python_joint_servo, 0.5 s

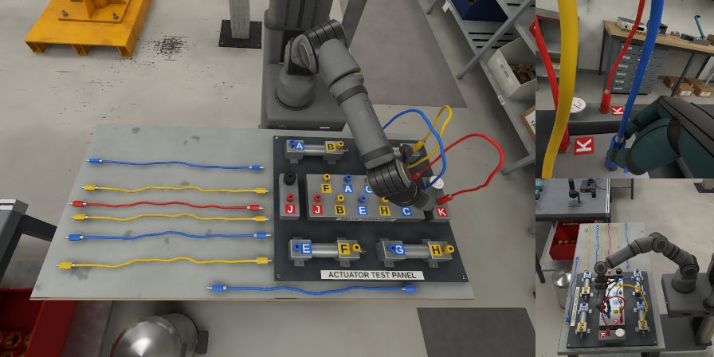R joints 3 41 26 70 32 61 -42, 512 266 909, -43 29 -86, 57 82 0, 2, tips 13 29 104, 14 49 106, 6 38 53. Torso joints 429. Base. Camera 754 -136 1482, -44 5 -89, 0 100 5
arm.servo_j([0.046, 0.718, 0.459, 1.229, 0.558, 1.063, -0.731])
arm.gripper.move(0.002)
arm.move_thumb(0.013, 0.029, 0.104)
arm.move_index(0.014, 0.049, 0.106)
arm.move_middle(0.006, 0.038, 0.053)
torso.move(0.429)
base.move(0.000, 0.000, 0.000)

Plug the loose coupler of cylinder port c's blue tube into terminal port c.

arm.servo_j([0.049, 0.729, 0.460, 1.246, 0.559, 1.044, -0.748])
arm.gripper.move(0.000)
arm.move_thumb(0.018, 0.057, 0.091)
arm.move_index(0.018, 0.022, 0.092)
